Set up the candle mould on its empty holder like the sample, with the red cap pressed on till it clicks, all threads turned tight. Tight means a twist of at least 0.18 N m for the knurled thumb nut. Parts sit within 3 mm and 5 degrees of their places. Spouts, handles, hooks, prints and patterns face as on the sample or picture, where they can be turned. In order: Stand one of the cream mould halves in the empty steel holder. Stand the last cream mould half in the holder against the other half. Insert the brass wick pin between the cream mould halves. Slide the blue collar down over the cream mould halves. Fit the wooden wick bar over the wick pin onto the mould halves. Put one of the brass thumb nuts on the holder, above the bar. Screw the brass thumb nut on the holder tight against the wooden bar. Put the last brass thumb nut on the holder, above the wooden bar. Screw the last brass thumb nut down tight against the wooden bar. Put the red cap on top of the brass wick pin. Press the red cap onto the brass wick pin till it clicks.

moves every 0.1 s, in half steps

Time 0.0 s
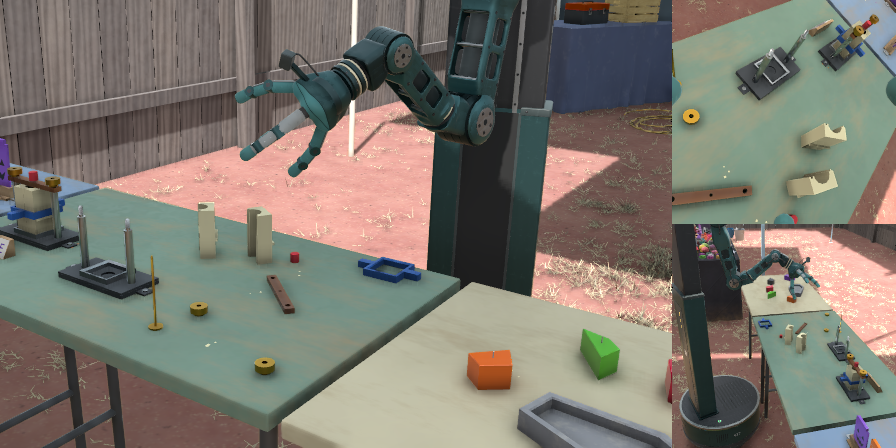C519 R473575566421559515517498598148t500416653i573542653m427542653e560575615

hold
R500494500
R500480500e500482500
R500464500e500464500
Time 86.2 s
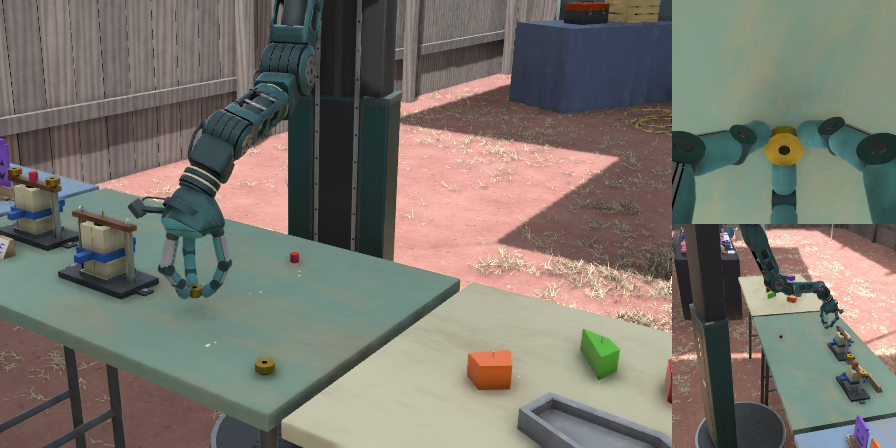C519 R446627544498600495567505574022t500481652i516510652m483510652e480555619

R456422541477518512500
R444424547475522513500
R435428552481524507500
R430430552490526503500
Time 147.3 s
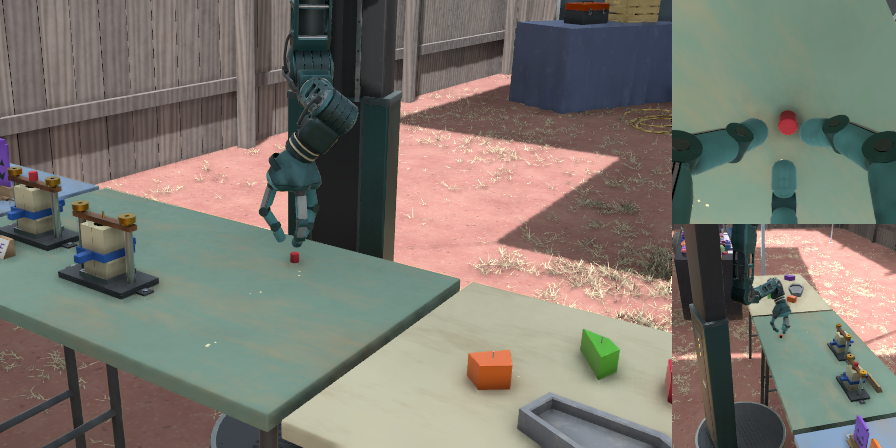C519 R483629602499600500598501482028t500478653i519511652m481511652e488561663

hold
hold
R500500500
hold
R500506500502500499500
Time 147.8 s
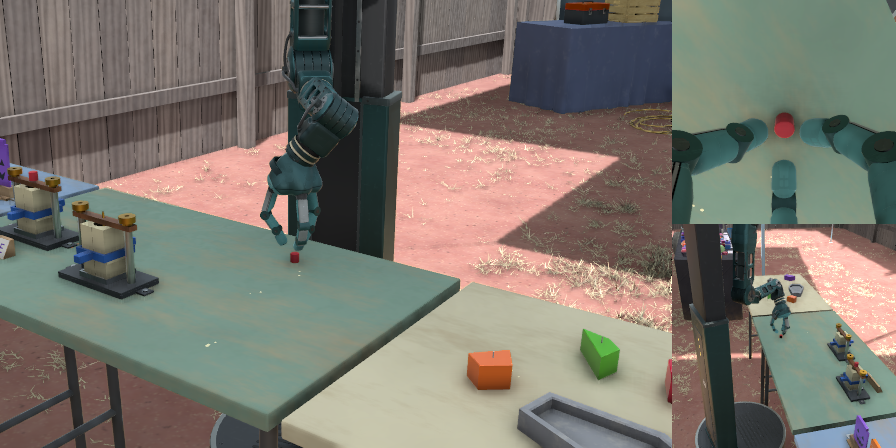C519 R484629601500600500598500482028t500478653i519511652m481511652e488561662

R500514500
R500522500
R500526500
R499524498
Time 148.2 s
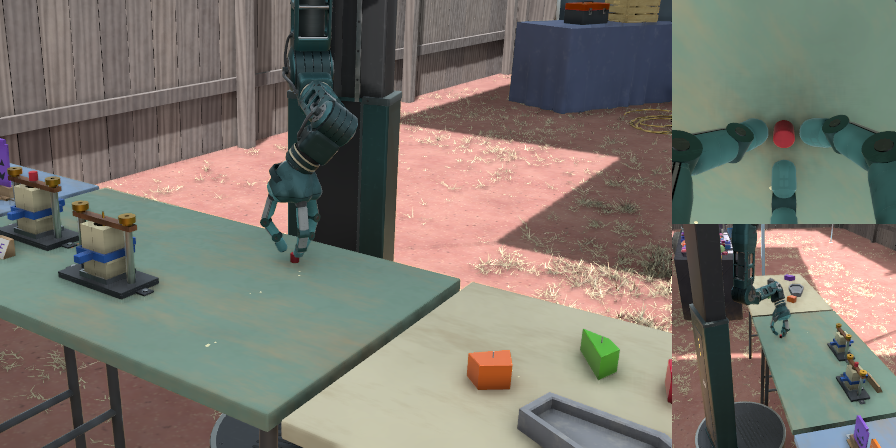C519 R484633601500600500598500482028t500478653i519511652m481511652e488561661

R500520500
R500514500
hold
hold
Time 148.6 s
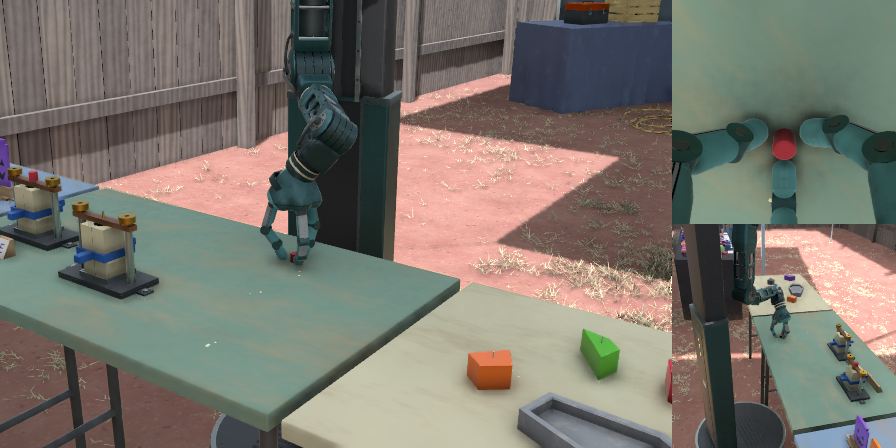C519 R484636601500600500598500482028t500478653i519511652m481511652e488561660

hold
Rt500505500i496498500m504498500
hold
Rt500505500i496498500m504498500
Rt500505500i496497500m504498500
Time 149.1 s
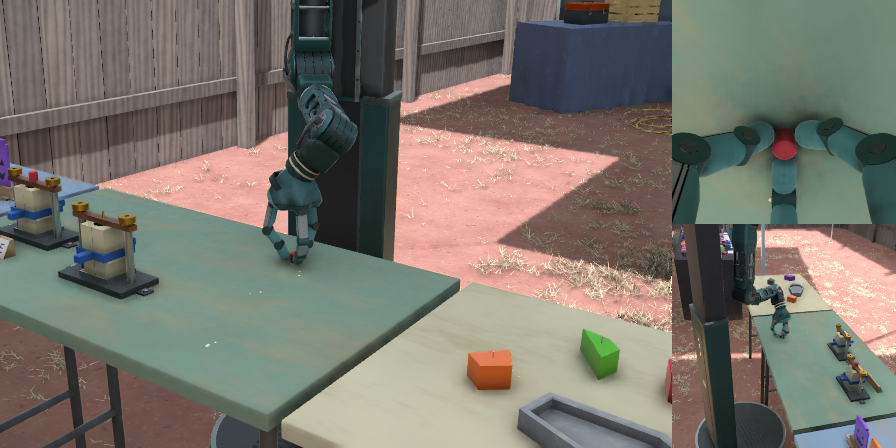C519 R483636601500600500598500482019t500483653i515509652m484509652e488561660

Rt500505500i496497500m504498500
Rt500505500i496497500m504498500
Rt500501499i498499499m501499499
Rt500505497i493496496m507496496
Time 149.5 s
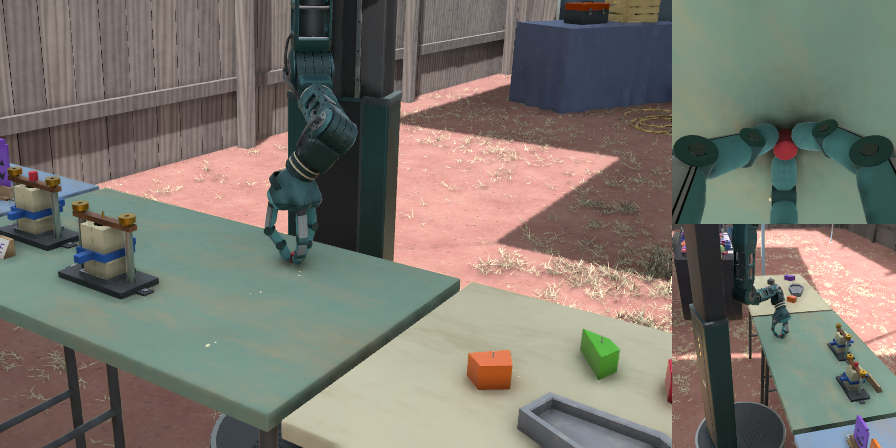C519 R483636601500600500598500482014t500486653i513508653m486508653e488561660

Rt500509495i488493493m512493493
Rt500511494i486492492m514492492
hold
Rt500510495
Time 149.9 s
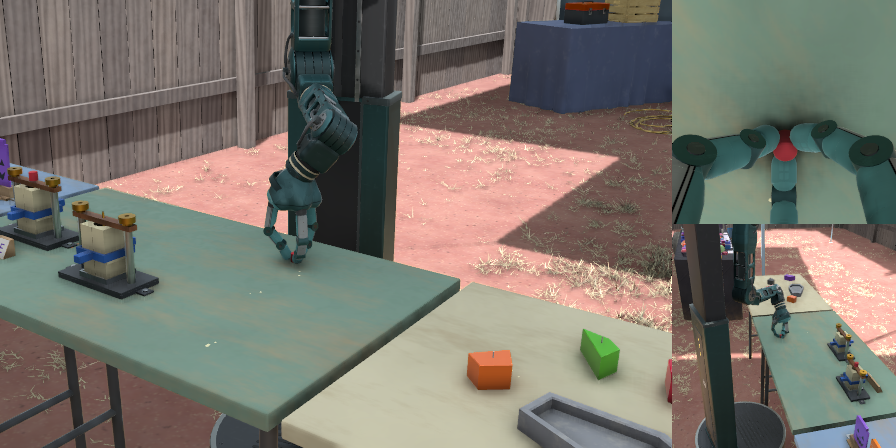C519 R483636601500600500598500482011t500487652i512507652m487507652e488561660

hold
hold
R497480499498500501500
R492458497496502502500
R471442492489508506500
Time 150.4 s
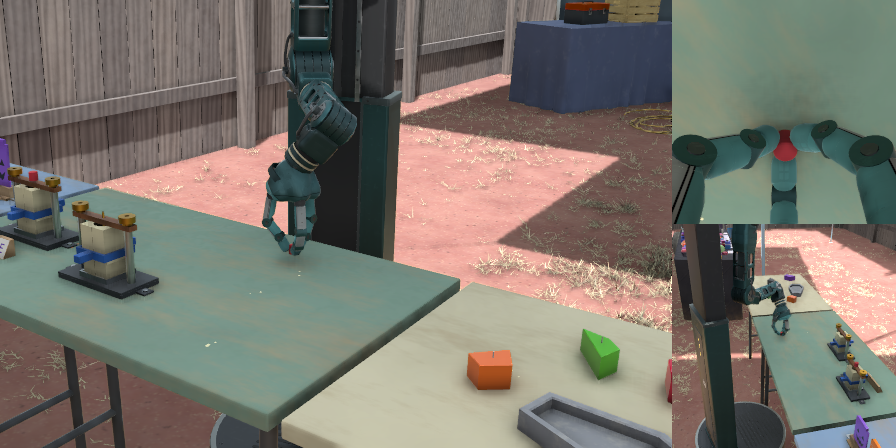C519 R482631601499600498598501481011t500487652i512507652m487507652e488561662

R449438484480514508500
R430442478474520511500
R420448476472522512500
R411452472473524514500
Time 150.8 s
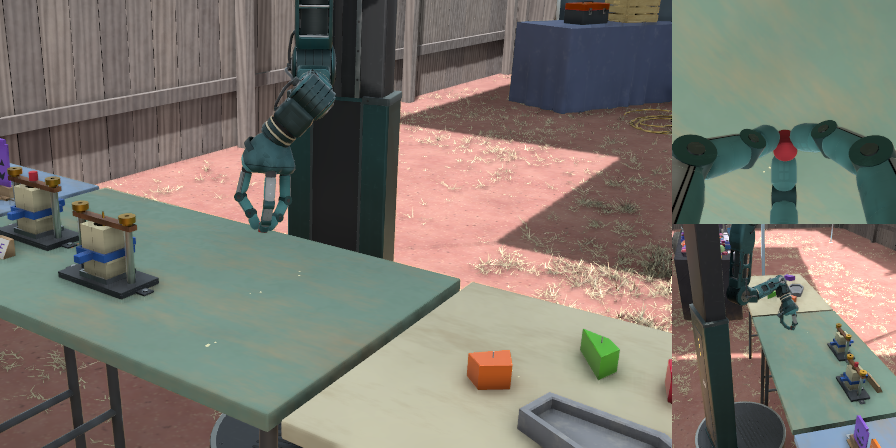C519 R467619596490598481594503467011t500487652i512507652m487507652e490560667

R406452470475524513500
R402454468479524511500
R401456466486524507500
R398458465493524504500
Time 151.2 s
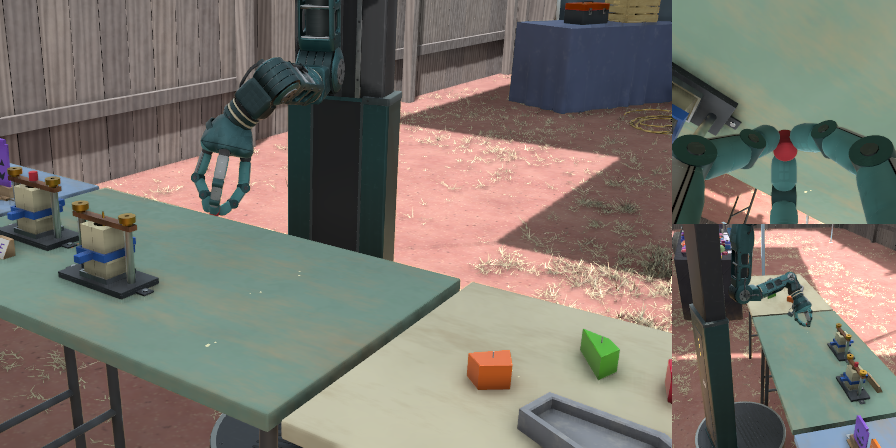C519 R447609589481594471587503451011t500487652i512507652m487507652e493561661

R397462463501522497500
R396464464507522492500
R395466462513522486500
R396470464519522481500
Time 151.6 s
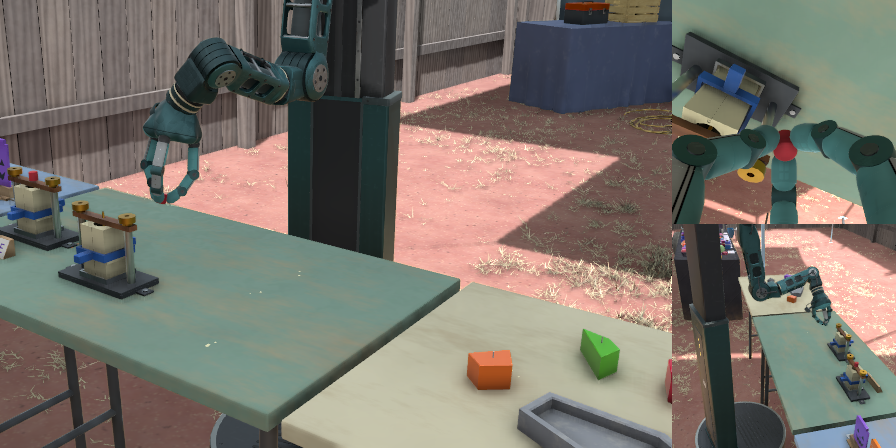C519 R425602582484597480578500438011t500487652i512507652m487507652e484561641

R398474465523520479500
R406482467523518479500
R418492473521514480500
R441510481517510485500
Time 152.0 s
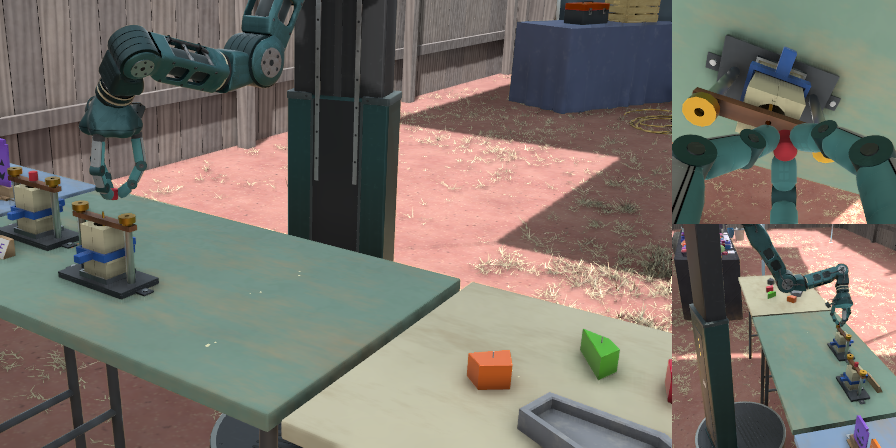C519 R407600576498600497570499429011t500487652i512507652m487507652e464551618

R465524489511506492500
R487522498
hold
hold
